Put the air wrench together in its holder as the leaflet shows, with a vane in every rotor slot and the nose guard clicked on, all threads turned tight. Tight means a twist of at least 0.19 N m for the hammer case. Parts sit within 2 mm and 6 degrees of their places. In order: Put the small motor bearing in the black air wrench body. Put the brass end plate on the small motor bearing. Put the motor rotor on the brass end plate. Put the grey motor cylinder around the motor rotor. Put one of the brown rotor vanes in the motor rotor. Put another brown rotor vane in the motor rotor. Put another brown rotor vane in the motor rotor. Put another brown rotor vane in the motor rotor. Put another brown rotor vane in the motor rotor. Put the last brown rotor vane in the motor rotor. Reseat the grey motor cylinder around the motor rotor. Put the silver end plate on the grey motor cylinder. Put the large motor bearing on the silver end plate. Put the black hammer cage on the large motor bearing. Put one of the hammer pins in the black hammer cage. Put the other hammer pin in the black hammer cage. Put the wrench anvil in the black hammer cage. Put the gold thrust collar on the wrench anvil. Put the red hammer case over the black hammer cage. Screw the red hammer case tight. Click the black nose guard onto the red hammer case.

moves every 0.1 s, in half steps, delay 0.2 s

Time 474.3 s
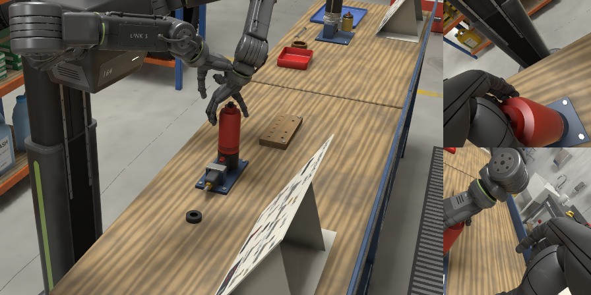C530 R498651586511599513582484554038t512505605i513573606m506536562r492534555l482533550e414597525 L508691631527596503596473509073t513504604i518418605m504418605r489418602l477418589e524610696

L499498496498366502500e490518555
L501498496498366500500e490512547
L501500496498368500500e493522541
L501498496498368500500
L503498496498366500500
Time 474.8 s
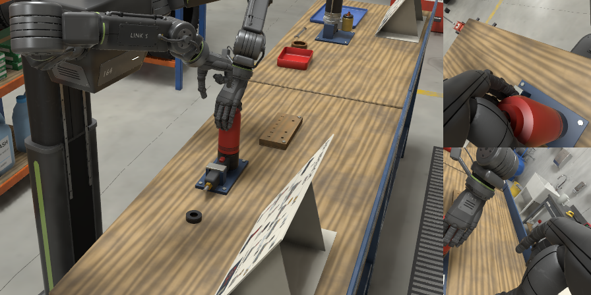C530 R498651586511599513582484554038t512505605i513573606m506536562r492534555l482533550e414597525 L508691631515596523554473580072t513503604i518418605m504418605r489418602l477418588e523613706

L503498496498366500500
L504500499498366500500
L504498499498366500500e509506473
L504498501500366500500e512496457
L504498503500366498500e513484439
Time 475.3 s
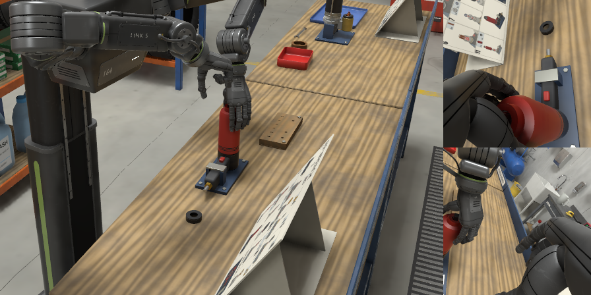C530 R498651586511599513582484554038t512505605i513573606m506536562r492534555l482533550e414597525 L508691631488596524457473586072t513503604i518418605m504418605r489418602l477418588e522617709

L502500502500366498500e509456418
L501500504500366498500e499430402
L501498506502366498500e490416397
L501498508502366498500e482420397
L501498508504372499500e480436409
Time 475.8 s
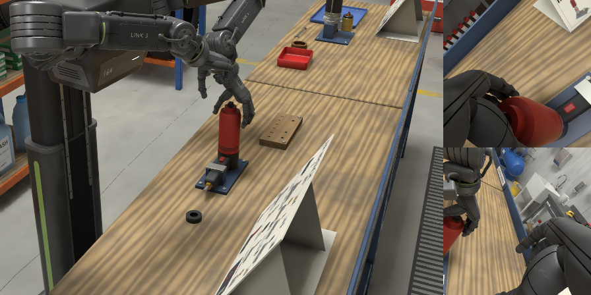C530 R498651586511599513582484554038t512505605i513573606m506536562r492534555l482533550e414597525 L508691630473596503405473514072t513503604i518418605m504418605r489418602l477418588e523607693

L501498506502408498500e483458436
hold
L499498504
hold
hold
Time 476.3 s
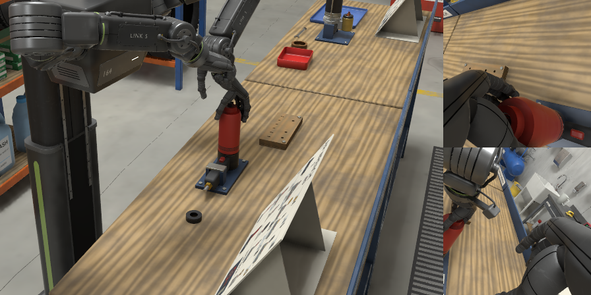C530 R498651586511599513582484554038t512505605i513573606m506536562r492534555l482533550e414597525 L509691630478596486417473450072t513503604i518418605m504418605r489418602l477418588e521599682

hold
Lt500494500i500505500m500505500r500505500l500514503
hold
Lt500494500i500504500m500505500r500505500l500511502
L498500502500508500500t500494500i500504500m500505500r500505500l500507501
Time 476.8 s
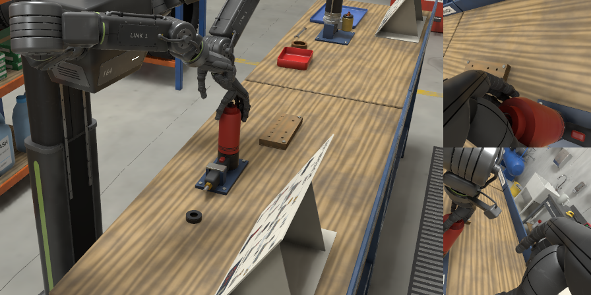C530 R498651586511599513582484554038t512505605i513573606m506536562r492534555l482533550e414597525 L509691631478596486418474450070t513502604i518419606m504419605r489419602l477421590e521599682

L498500500500544500500t500499500i500504500m500505500r500505500l500506500
L498500498500586500500t500501500i500504500m500505500r500505500l500505500
L498498498500616500500t499498500i499500500m500501500r500504500l500498500
L496498497500630500500t500485500i499505500m500503500l500492500e509530573
L494498497500632500500t501473498i500511500m500505500e514556592
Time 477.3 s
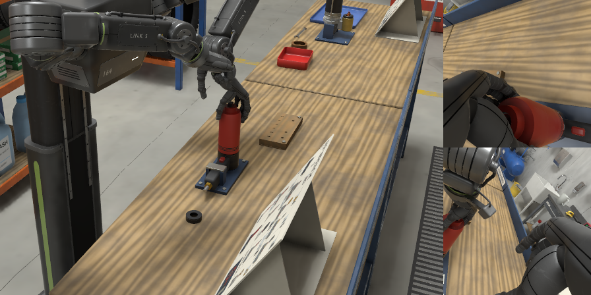C530 R498651586511599513582484554038t512505605i513573606m506536562r492534555l482533550e414597525 L508691630475596491409474467060t513498604i518425605m503426605r489428602l477437592e521599683

L494500497498632500500t501466495i500516499m500508499e515586606
L496500499498632500500t501470494i500517499m501510498e508586603
L496500499498632500500t501470494i500518499m501512498r500501500l500501500
R500500500 L496500499500634502500e494542566
L494500499500634502500t499471495
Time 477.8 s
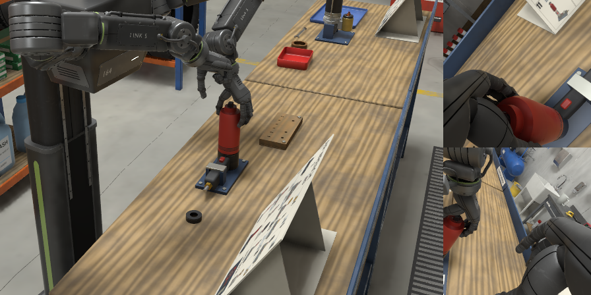C530 R498651586511599513582483554038t512505605i513573606m506536562r492534555l482533550e414597525 L508691630478596515420474554055t514493605i518425605m503425605r489430602l476429592e523609701

L494500501500632502500
L494500501500632502500
L494500501500632502500
L495500503500632502500
L495500503500632502500
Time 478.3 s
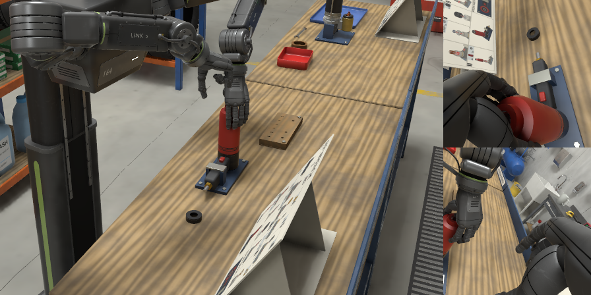C530 R498651586511599513582484554038t512505605i513573606m506536562r492534555l482533550e414597525 L507691631503596526509474596055t513493605i518425605m503425605r489431602l476430592e522615710

L495500503502634500500e515516460
L495500505502634500500
L495500505502634500500e515510442
L497500506502634500500e513500439
L497500506502634500500t500471494r500504500
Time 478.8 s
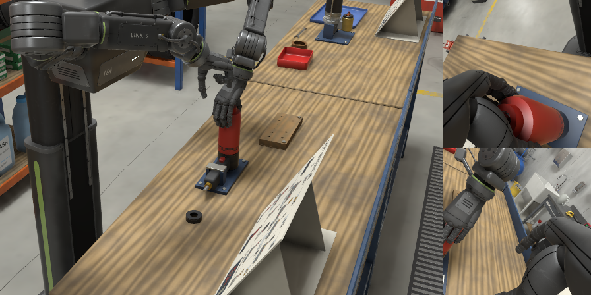C530 R498651586511599513582484554038t512505605i513573606m506536562r492534555l482533550e414597525 L508691631522596514579474556055t513492605i519425605m503425605r489431602l476430592e524618705

L497500506502634498500e507476428
L499500506502634498500e500456423
L499500506502634498500e492434419
L499500504502626498500i499518499m501512499r501501500e484428418
L499500504502590498500
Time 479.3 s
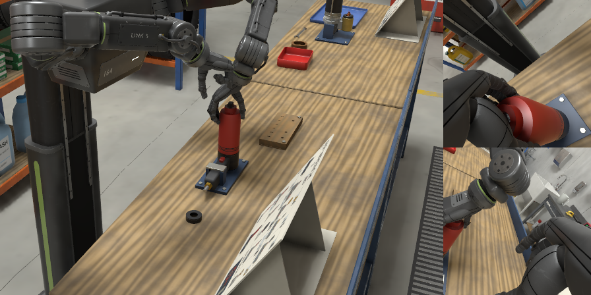C530 R498651586511599513582484554038t512505605i513573606m506536562r492534555l482533550e414597525 L508691631524597490591474467055t513493604i518426605m503425605r489432602l476430592e526616693

hold
hold
hold
hold
hold
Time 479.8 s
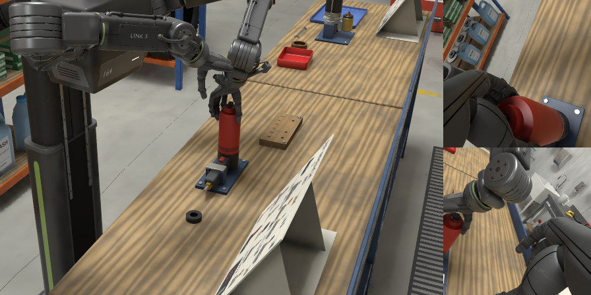C530 R498651586511599513582484554038t512505605i513573606m506536562r492534555l482533550e414597525 L508691631514597479557475422055t513493604i518426606m503426605r490432602l476430592e524607683

Lt500484499i499509500m501506500
Lt500499500i500501500m500501500r500500501
Lt500501500i500499500m500499500r500499500l500499500
L497500504498492498500t500501500i500498500m500498500r500498500l500498500e498494500
L496498501498456498500t500501500i500497500m500497500r500497499l500498500
L494498501500416498500t500501500i500497500m500497500r500496500l500497500e500498522
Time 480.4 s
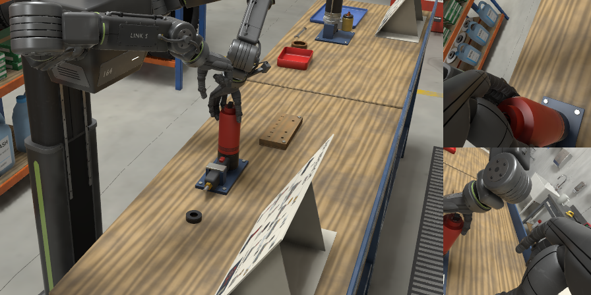C530 R498651586511599513582484554038t512505605i513573606m506536562r492534555l482533550e414597525 L508691631515597479557474422059t513497604i518425606m503425605r490431603l476429592e524606683

L494498501500384500500t500508500i500492500m500493500r500488500l500492498
L494500499500372500500t500508500i500495500m500495500l501492498e505522552
L496500497500368500500i499498500m500498500e506536566
L496500497500366502500t499500500l500497499e504538570
L496498497500366502500t500498501l500498499e499532571
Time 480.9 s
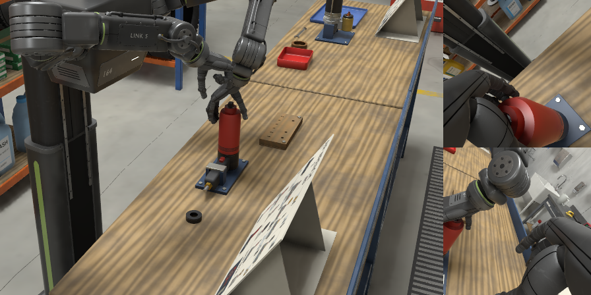C530 R498651586511599513582484554038t512505605i513573606m506536562r492534555l482533550e414597525 L508691631526596495595473482075t513505604i518418606m503418605r490419603l477419590e524608691

L497498495498366502500e496530570
L499498496498368500500t500499500
L499498496498368500500e490516555
L501498496500368500500e491516549
L501498496498366500500
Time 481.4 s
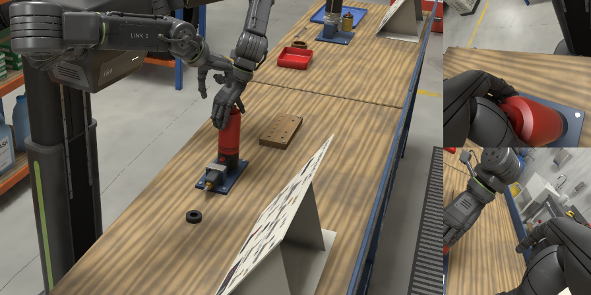C530 R498651586511599513582484554038t512505605i513573606m506536562r492534555l482533550e414597525 L508691631521596517575473561072t513503605i517418606m503418605r490418602l477419589e523613702

L501498496498366500500
L501498496498366500500
L503498496498366500500
L502500498498366500500
L504500499498366500500
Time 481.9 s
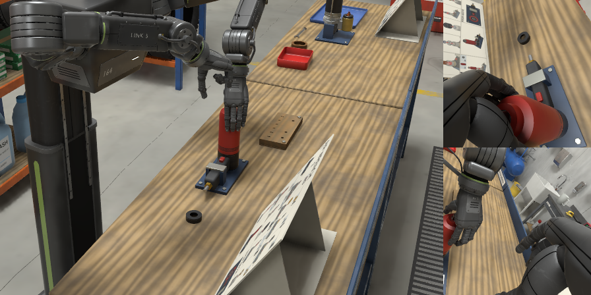C530 R498651586511599513582484554038t512505605i513573606m506536562r492534555l482533550e414597525 L508691631495596527484473595073t512503604i517418606m503418605r490418602l477419589e522615709

L504500501498366500500e512504457
L504498503500366498500e514490444
L501498504500366498500e508456420
L501498504502366498500e499428402
L501498506502366498500e490418397
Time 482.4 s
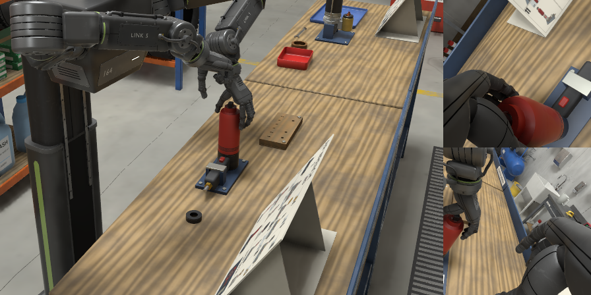C530 R498651586511599513582484554038t512505605i513573606m506536562r492534555l482533550e414597525 L508691630475596510413473540073t512503604i517418606m503418605r490418602l477419589e524614701

L501498506502366498500e482420397
L501498508502374498500e479436411
L501498506502408498500e483458436
hold
hold
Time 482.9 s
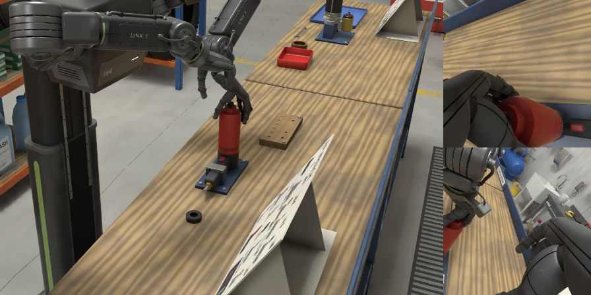C530 R498651586511599513582484554038t512505605i513573606m506536562r492534555l482533550e414597525 L508691630477596487414473456073t512503604i517418606m503418605r490418602l477419589e521600683

hold
hold
hold
Lt500495500i500504500m500505500r500504500l500505502
hold
Lt500495500m500505500r500504500l500505502
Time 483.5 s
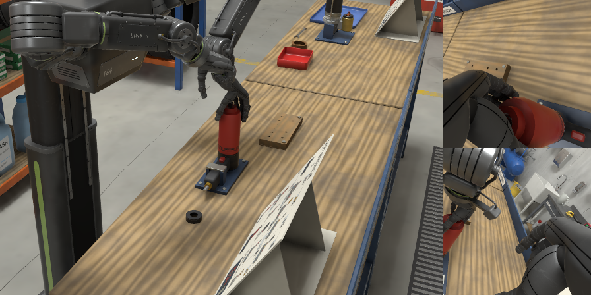C530 R498651586511599513582484554038t512505605i513573606m506536562r492534555l482533550e414597525 L509691631478596486418474450073t512503604i517418606m503418605r490418602l477419589e521599681

L498500502500508500500t500495500i500503500m500505500r500504500l500505501
L498500500500544500500t500499500i500503500m500505500r500504500l500505500
L498500500500584500500t500501500i500503500m500505500r500504500e499494528
L496498497500616500500i500503500m501500500r500504500l499503500
L496498497500628500500i500503500r500504500l499504500e509530573
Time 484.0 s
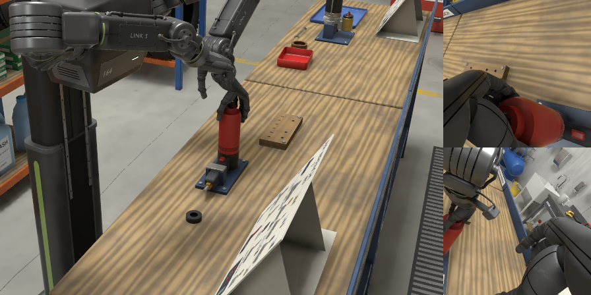C530 R498651586511599513582484554038t512505605i513573606m506536562r492534555l482533550e414597525 L509691630476597489412474460060t513498604i517424606m503426606r490425602l478429592e521599683

L494498497500632500500i500503500m500499500r500505500l500505500e516560594
L494500497498632500500t500488500i500504500m500504499r500502500l500497500e517590609
L494500499498632500500t501476499i500510500m500508499e510586603
L494500501498632500500t501468496i500515499m500510499
L493500503498632500500t500471496i500516499e493544564
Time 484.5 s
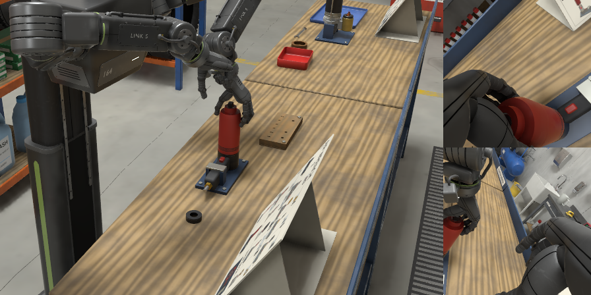C530 R498651586511599513582484554038t512505605i513573606m506536562r492534555l482533550e414597525 L508691630477596513415473546058t513496605i517426606m503426605r490431602l477431592e523609700

L494500501500630502500t500471495i500519498m501513498r500502500l500502500
L496500501500630502500
L495500503500630502500t499472495i499519498m501514498
L495500503500632502500r500504499
L495500503500632502500
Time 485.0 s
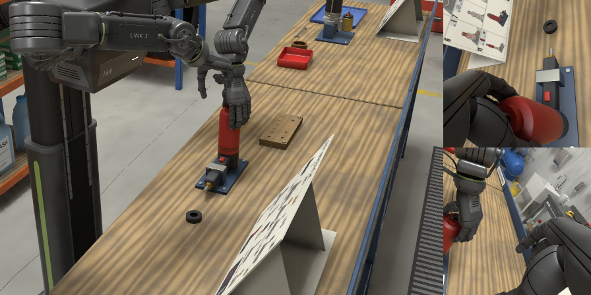C530 R498651586511599513582484554038t512505605i513573606m506536562r492534555l482533550e414597525 L507691631497596526489474596055t514493605i518426605m504426605r490431602l477431592e522614709

L495500505502632502500
L495500505502632500500
L497500506502632500500e516518456
L497500506502632500500
L497500506502632500500e513500439
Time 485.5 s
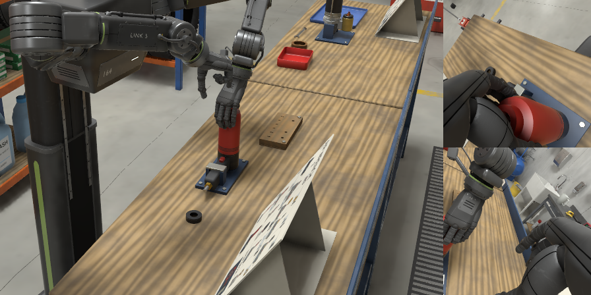C530 R498651586511599513582484554038t512505605i513573606m506536562r492534555l482533550e414597525 L508691631520596517572474565055t514493605i518426605m503426605r489432602l477431592e524618705

L499500506502632500500t497472495r501503500e511496437
L499500506502632498500e506472432
L499500506502628498500e500456423
L499500504502606498500e497456437
L499500504502580498500e493458446
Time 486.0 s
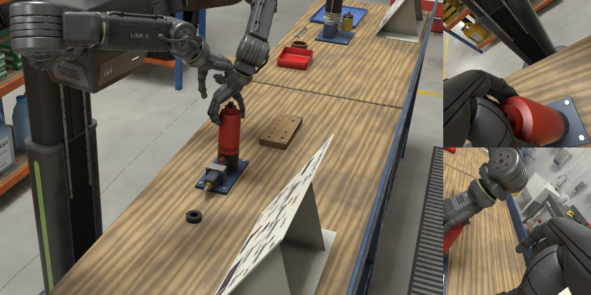C530 R498651586511599513582484554038t512505605i513573606m506536562r492534555l482533550e414597525 L508691632526597496596474488055t513493605i518426605m503426605r489432602l477431592e525617696

L499500504502560498500e493466458
L499498504500552498500t494470495m501512499r501501500
L499500504500550498500e492474466
L501500504501548496500t491471494m502511498e491472470
L500500502501536496500t489471494i501518499r500502500
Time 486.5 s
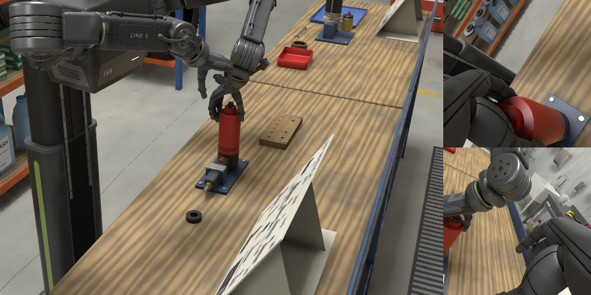C530 R498651586511599513582484554038t512505605i513573606m506536562r492534555l482533550e414597525 L508691631518597482573474436054t518493605i516427605m502427605r490434602l477431592e524609686

hold
L494498499t487472494m502512498r501504499
hold
Lt485472494i501516498
hold
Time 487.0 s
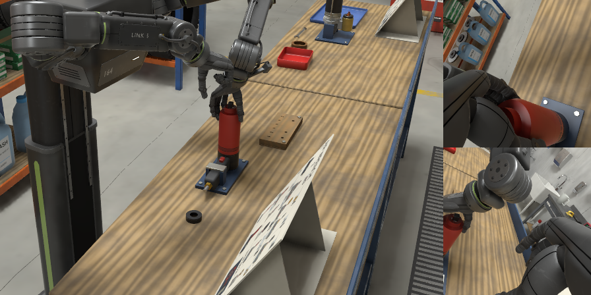C530 R498651586511599513582484554038t512505605i513573606m506536562r492534555l482533550e414597525 L509691632514597479558475422052t519493605i517428605m502427605r489432602l477431592e523606683

Ri500501500m500500501 Lt483471493m503512498r501504500
Rt500497500i501505500m499501510r500499504l500499501
Rt500491500i503510500m498508527r499501521l501497511
Rt500487499i504511499m498532539r498524543l499508532
Rt501488499i504510499m499550531r497548541l494535539
Rm500538516r499548524l493553524
Rm500522501r500534505l495543505 Lt483471493i499514499r502504499
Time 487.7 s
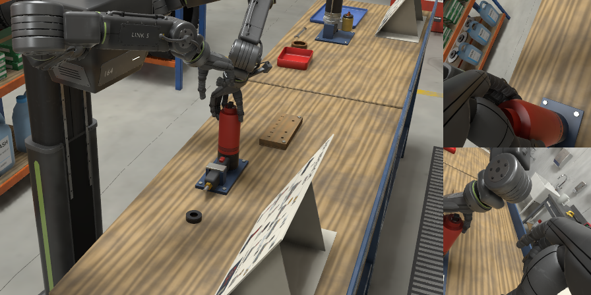C530 R498651586511599513582484554063t512494604i516584605m503554599r490543591l483533574e414597525 L509691632514597479558475422052t518493605i519429605m504427605r489432602l477431592e523606683

Ri500501500m500510499r500516498l499522495
Rr500508498l500509496
Rl500505497
hold
R493514495t500510501i500495501m500494500r500494500l501496502 Lt491485499i500507500m501506500r501502500
